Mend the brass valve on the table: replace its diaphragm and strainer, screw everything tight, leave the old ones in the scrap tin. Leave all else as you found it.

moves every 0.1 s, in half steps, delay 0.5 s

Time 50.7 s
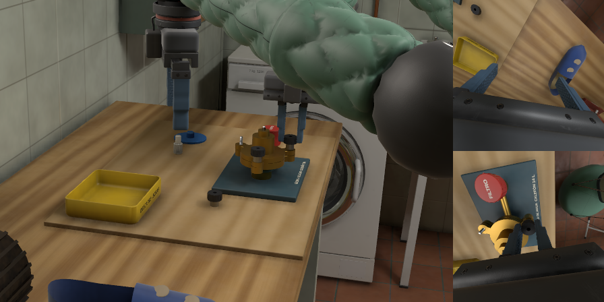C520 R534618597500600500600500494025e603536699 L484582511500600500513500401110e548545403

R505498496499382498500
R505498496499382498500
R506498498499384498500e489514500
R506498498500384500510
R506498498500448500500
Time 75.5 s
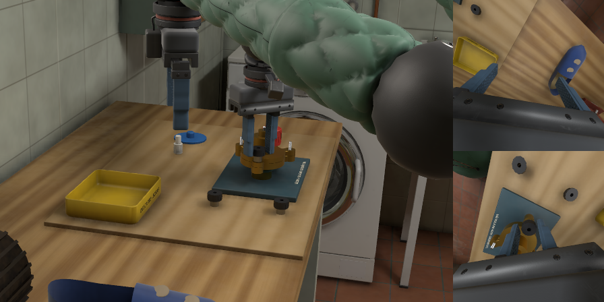C520 R518619579500600500406500466034e584504670 L484582511500600500513500401110e548545404

R504498498500378500500e474566537
R504498498500374500490
R504498498500376500500
R504498498500378500500
R504498498500380500500e480550519
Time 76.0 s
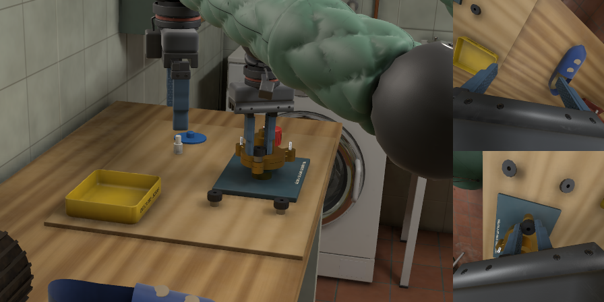C520 R518619579500600500406500465025e585501668 L484582511500600500513500401110e548545404

R504498498500380500500
R504498498500378500500
R504498498500376500500e482540514
R504498498500378500500
R504498498500382500500
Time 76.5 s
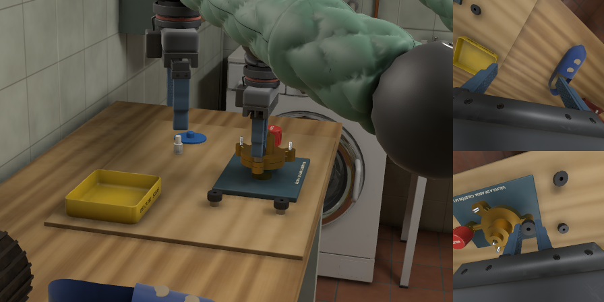C520 R518619579500600500487500401025e583514676 L484582511500600500513500401110e548545404

R504498498500382500500e483534507
R504498498500384500500
R504498498500386500500
R504498498500386500500e484528504
R504498498500382500500
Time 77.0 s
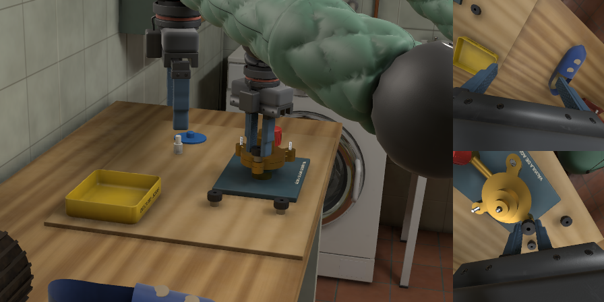C520 R518619579500600500581500441025e581524682 L484582511500600500513500401110e548545404

R504498498500382500500e486528504
R504498498500386500500
R504498498500386500500e486526502
R504498498500386500500
R504498498500386500500
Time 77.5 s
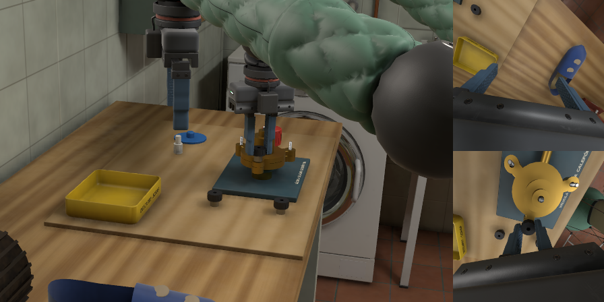C520 R518619579500600500592500538025e580530684 L484582511500600500513500401110e548545404

R504498498500386500500e487522501
R504498498500392500500
R504498498500426500500
R504498498500468500500
hold
